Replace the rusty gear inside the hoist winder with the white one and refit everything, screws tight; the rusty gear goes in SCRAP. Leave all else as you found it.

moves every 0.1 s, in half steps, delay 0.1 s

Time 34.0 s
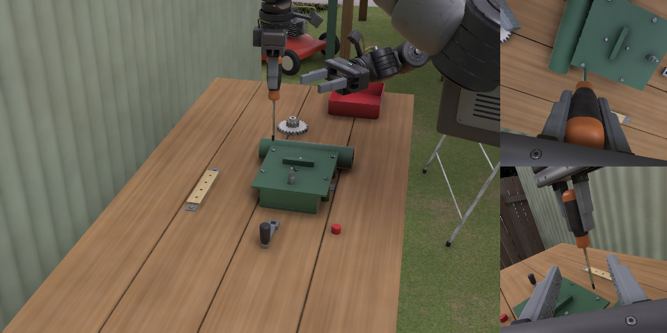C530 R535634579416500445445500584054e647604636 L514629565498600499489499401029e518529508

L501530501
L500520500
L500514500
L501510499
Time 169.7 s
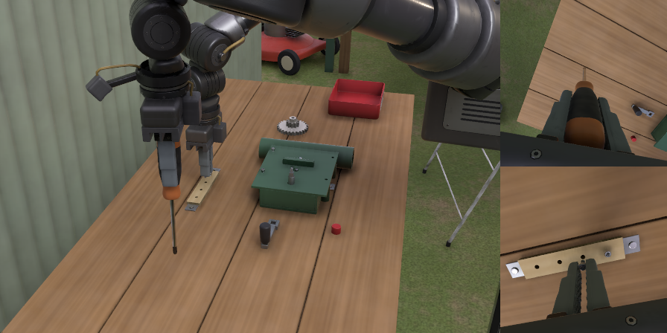C530 R477674548500600500526500597008e524577575 L474612437500600500503500600029e503528386

R500508500
R500514500
R502518499
R500516500
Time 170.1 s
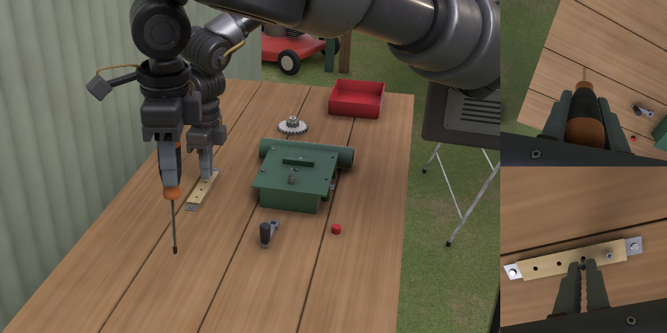C530 R477676548500600500525500597008e524578574 L474612437500600500503500600029e503528386

hold
hold
hold
R501504502
R501508502500500500512
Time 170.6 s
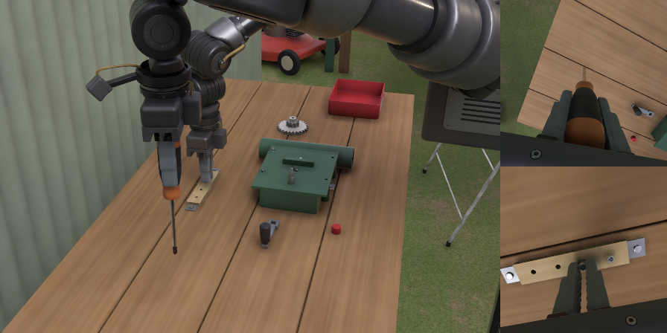C530 R477678548500600500525500597008e524579573 L474612437500600500503500600029e503528386

R500508500
hold
hold
hold
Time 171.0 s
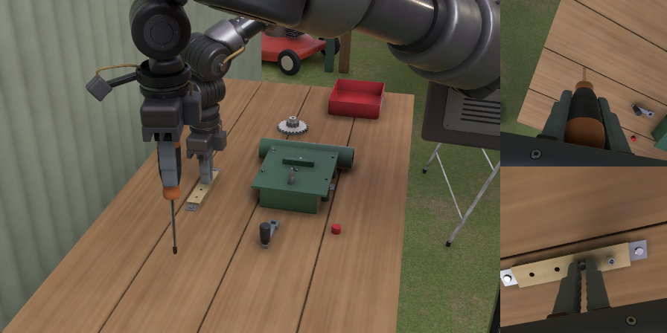C530 R476679548500600500525500597008e525580573 L474612437500600500503500600029e503528386

hold
R500496500500504500500
R500486500500528500500
R501474502500552500500
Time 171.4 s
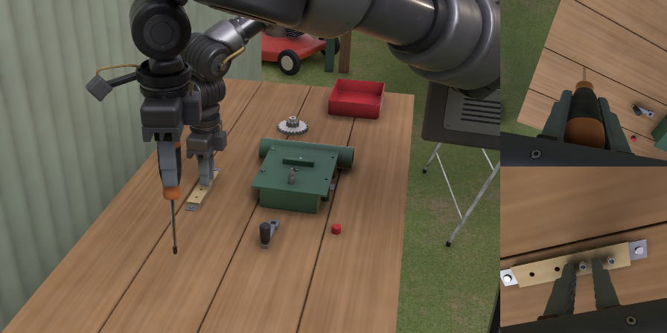C530 R476679548500600500526500597020e524580573 L474612437500600500503500600029e503528386

R503460501500560500500
R503450501500560500500
R509442504500570500500e500464526
R518438510500584500500e501446537
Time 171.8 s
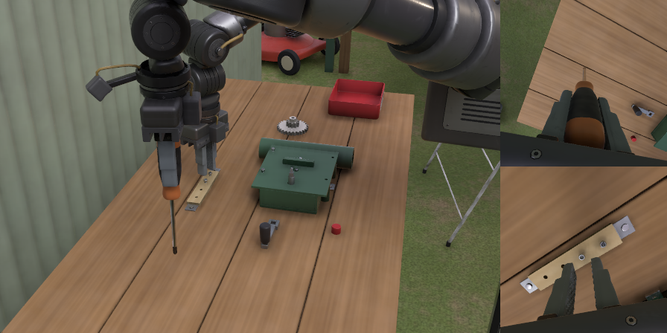C530 R477671548500600500562500578020e525578576 L474612437500600500503500600029e503528386

R537450517499590498500e509450553
R556468526499592498500e516464568
R569484532499592498500e523476575
R576490535500592500500e525478574
